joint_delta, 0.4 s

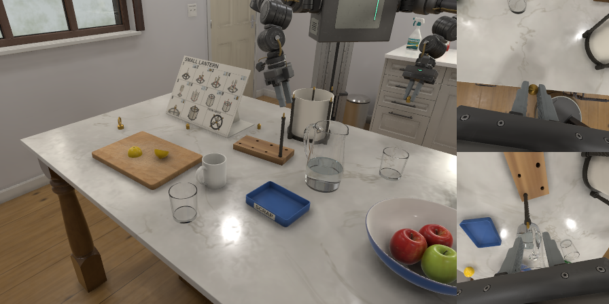R joints 97 40 -113 50 -62 28 58, 681 -446 237, 22 26 -94, -75 67 1, 34. L joints 87 31 -102 113 -52 -21 -67, 527 92 185, 30 -38 -88, -78 -62 0, 16. Torso joints 926. Base. Camera 1717 -704 622, -87 5 -48, 6 100 0

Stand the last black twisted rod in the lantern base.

R497501504498504494506500 L500501500500501501499484 B500500500
